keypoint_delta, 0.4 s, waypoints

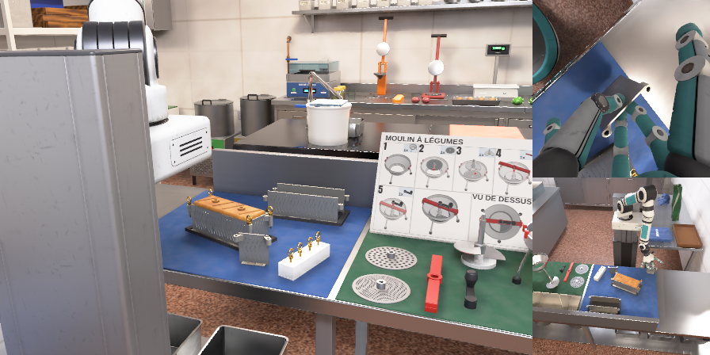R -387 463 1193, -31 91 29, 41 -15 90, 0, tips 0 -5 146, 98 -32 141, 5 7 148, -6 8 147, -101 -33 139. Base. Camera 552, -1 29 96, 100 2 0

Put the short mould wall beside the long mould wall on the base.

R585410542521503524570484555t500529477i492503504m482473475r517477478l500500501
